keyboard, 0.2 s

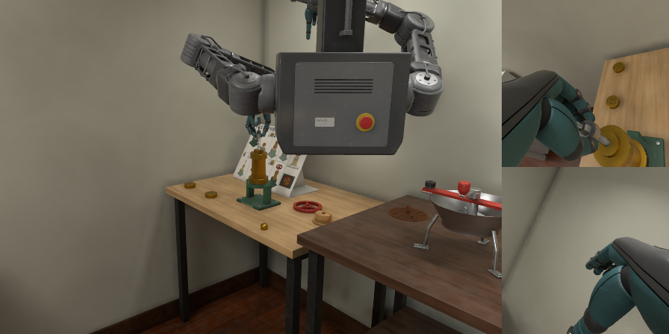R 229 -130 1642, 0 85 52, 20 -51 84, 96, tips 15 -12 123, 21 106 124, 4 106 125, -13 107 122. L 33 269 1582, 0 100 0, 97 0 -25, 20, tips 15 -29 124, 24 -63 125, 6 -64 125, -10 -43 56. Base. Camera 564, 0 25 97, 100 0 0

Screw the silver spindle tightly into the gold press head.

L> e22 x15
